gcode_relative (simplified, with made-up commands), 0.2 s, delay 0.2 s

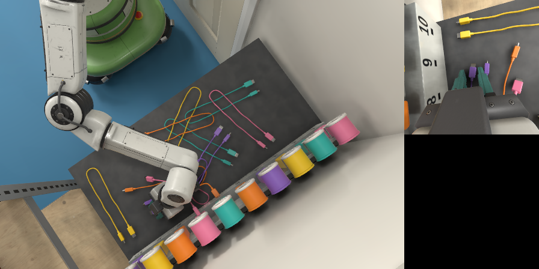R 902 -231 27, 9 -50 -86, -100 -3 -8, 30. Base. Camera 877 -49 1124, -8 6 -100, 58 81 0

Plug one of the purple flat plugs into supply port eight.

G4 P0
